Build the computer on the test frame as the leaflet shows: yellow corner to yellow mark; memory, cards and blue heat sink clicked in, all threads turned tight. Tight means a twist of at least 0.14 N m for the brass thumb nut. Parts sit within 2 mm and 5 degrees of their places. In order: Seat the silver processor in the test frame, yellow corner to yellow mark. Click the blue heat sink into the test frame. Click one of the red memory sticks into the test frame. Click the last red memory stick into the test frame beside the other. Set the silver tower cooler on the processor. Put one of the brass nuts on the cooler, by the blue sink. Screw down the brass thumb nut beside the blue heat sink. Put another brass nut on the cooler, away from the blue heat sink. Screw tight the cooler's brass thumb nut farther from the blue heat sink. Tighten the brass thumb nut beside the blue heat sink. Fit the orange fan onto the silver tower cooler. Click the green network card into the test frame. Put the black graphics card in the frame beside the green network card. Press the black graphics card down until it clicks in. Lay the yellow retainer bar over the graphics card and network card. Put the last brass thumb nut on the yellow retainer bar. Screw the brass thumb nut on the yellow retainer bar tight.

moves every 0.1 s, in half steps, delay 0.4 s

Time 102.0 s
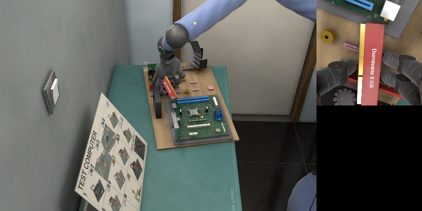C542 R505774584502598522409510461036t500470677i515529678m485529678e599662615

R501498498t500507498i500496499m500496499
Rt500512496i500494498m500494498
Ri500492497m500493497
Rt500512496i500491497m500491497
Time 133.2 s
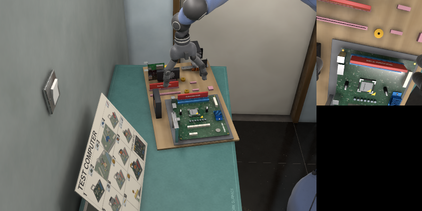C542 R521753574505600493599496513146t500415676i515584678m485583678e611652637

R489488512504584498500e497500493
R489488512504584498500e497500490
R486492512504584498500e494504488
R483494513504584498500e489508487
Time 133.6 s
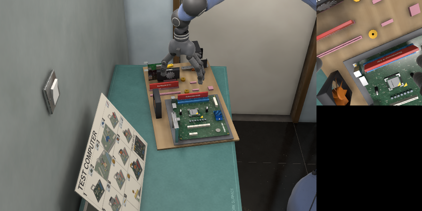C542 R518751577502600495588496452146t500415676i515583678m485584678e612651638

R481498513502584497500e487506481
R478502514502582497500e485510479
R478504514504582495500e486510475
R477506515501582496500e479522485
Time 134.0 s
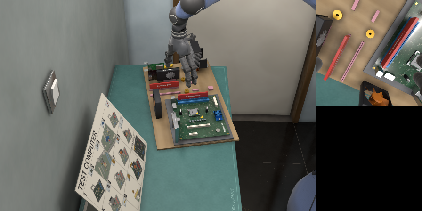C542 R515750580501600496542496409146t500415676i515583678m485584678e612651636

R477506515501582496500e482520487
R476508517499582494500e481524489
R477506515498580496500e478532499
R477508515498580496500e483528503
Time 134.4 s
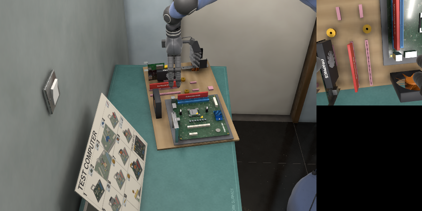C542 R510751583502600496482497402146t500415676i515583678m485584678e609652633

R478510516495580496500e485530511
R479516515494576495500e482542524
R483532513491562496500
R489546509487544498500
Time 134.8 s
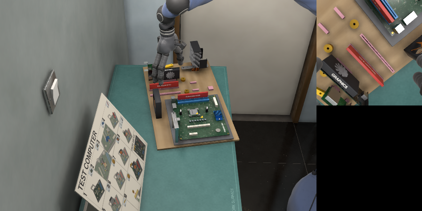C542 R504753587503600493429497430146t500415676i515583678m485584678e606657632

R494542505488526499500
R499528504490516500500
R501512498
hold
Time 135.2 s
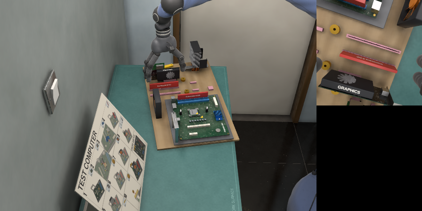C542 R500760590502599485405497469146t500415676i515583678m485584678e604666641

hold
hold
hold
hold
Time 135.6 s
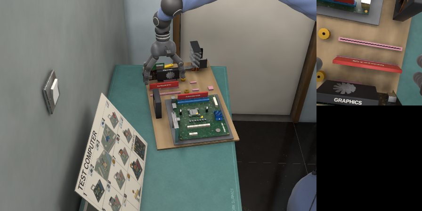C542 R499764590501598480403496476146t500415676i515583678m485584678e604671646

hold
R504498498
hold
hold
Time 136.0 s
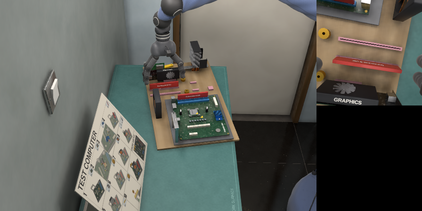C542 R499764591501598480403496476146t500415676i515583678m485584678e604671646

hold
R501518498
R501536498
R501540498
R501528498499500502500
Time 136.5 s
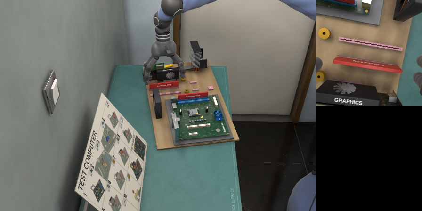C542 R500764591501598480403496476146t500415676i515583678m485584678e604671647

R502512497
hold
hold
hold
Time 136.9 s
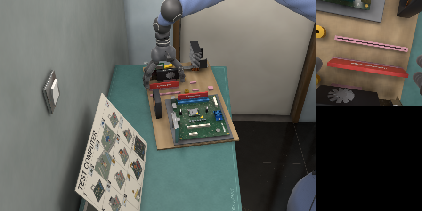C542 R499771591501598480403496476146t500415676i515583678m485584678e603675648

Rt500506500i500496500m500495500
Rt500514500i500488500m500488500
Ri500488500m500488500
Rt500501501i500499501m500499501
Rt500507503i500497502m500494502
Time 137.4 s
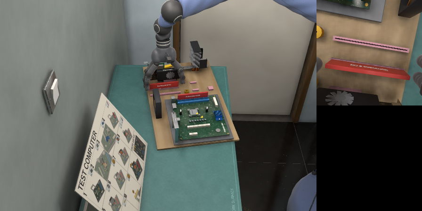C542 R499773590500598480403495476144t500416676i515582678m485583678e603676649

Rt500518504i500489503m500486504
Rt500524503i500483503m500481503
hold
Rt500524501i500489500m500477502
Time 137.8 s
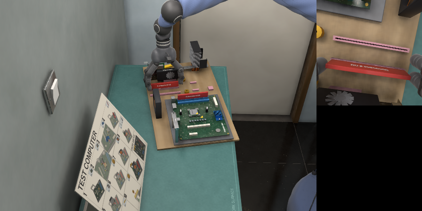C542 R500773591500598480403495476130t500423677i515575679m485577678e603676649

Rt500524500
Ri500495499m500476502
hold
Rt500519501i500502499m500480501
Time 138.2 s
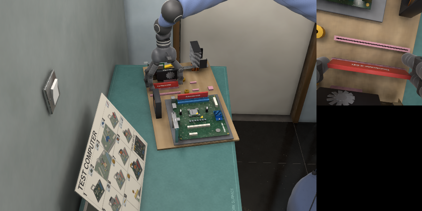C542 R500772591500598480403495476118t500427678i515558682m485576679e603676649

Rt500513501i500508499m500485501
R500496497t500506501i500513499m500490501
R500492497t500504501i500513499m500492502
R501486498t500503501i500510499m500493501e500494493
R501482498t500503500i500506499m500494501
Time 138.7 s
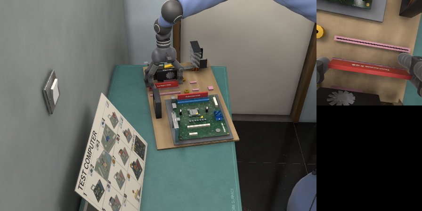C542 R500773591501598480403496476117t500427677i515556680m485576678e603676649

R504476498t500508501i500501500m500491501
R504476498t500515502i500493501m500485502
R501482498t500524502i500486501m500478503
Rt500525502i500485501m500476503
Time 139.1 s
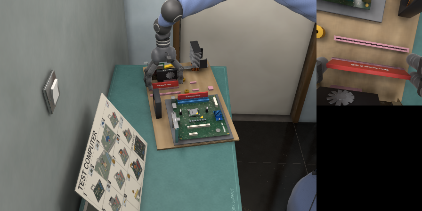C542 R500771591500598480403495476125t500425677i515569679m485576678e603674648

Rt500525500i500487500m500472502
Rt500523500
R505496496t500524500i500495500m500466502
R519486487t500537498i500486499m500453501
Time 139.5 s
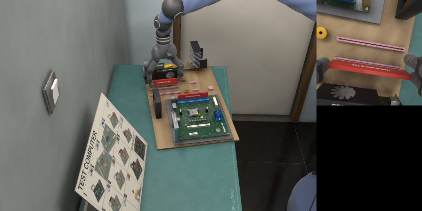C542 R500768591500598480403495476117t500429678i515558680m485578678e604673648

R535474476t500535498i500489499m500455501
R550466462t500534497i500491498m500458501
R561464450503500500500t500526499i500502499m500462502
R565468444506500499500t500518500i500509500m500466503e516472502
